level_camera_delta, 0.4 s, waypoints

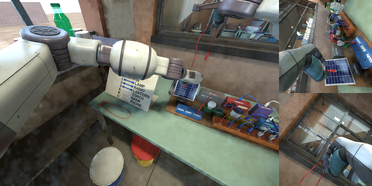R 337 53 545, 34 69 63, 32 -72 62, 0, tips 23 47 134, 28 63 136, 9 55 80. L 296 365 519, 19 69 70, -98 13 14, 11, tips 21 -36 153, 23 -81 155, 8 -54 93. Base. Camera 583, 0 66 75, 100 0 0

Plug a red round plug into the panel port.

R500500500500500500501t501505498i500496498m500500501 L516523531500500515501t500500500i500500499m500500500 B500500500
